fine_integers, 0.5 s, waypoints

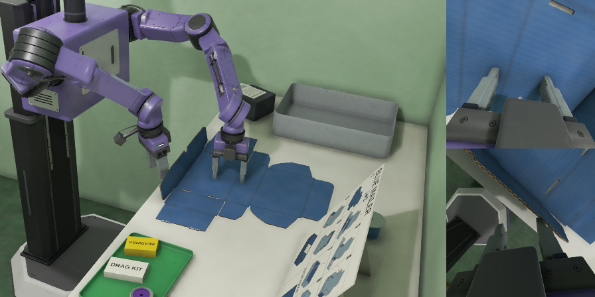R 399 -138 816, 10 15 -98, 83 -56 0, 50. L 565 -16 775, 0 0 -100, -97 -24 0, 69. Base. Camera 1027 -1306 1670, -30 81 -51, 92 39 7
39918,-13809,81641,-26883,-14254,-2512,5041,56543,-1646,77479,24746,-19349,49,6947,0,0,0

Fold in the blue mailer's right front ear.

41262,-18815,78833,-20339,-21430,-2409,5043,56461,-1782,76179,24739,-19350,33,7000,7,0,2
